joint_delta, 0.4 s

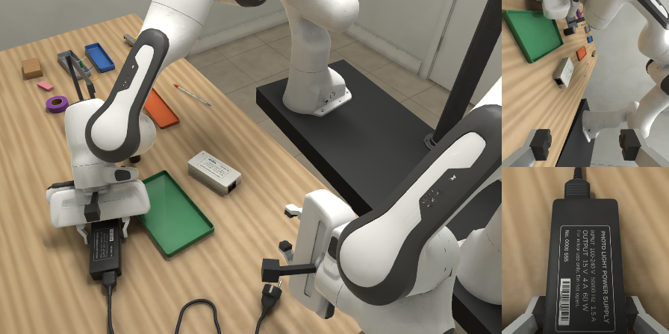R joints 8 50 12 87 54 31 77, 766 -86 20, 19 63 -76, 96 -29 0, 57. L joints -4 1 2 147 88 77 107, 492 192 189, 13 -97 -21, -25 -23 94, 60. Camera 767 544 795, -34 -61 -72, -87 49 1

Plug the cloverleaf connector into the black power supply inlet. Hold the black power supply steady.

R500500500500500499499519
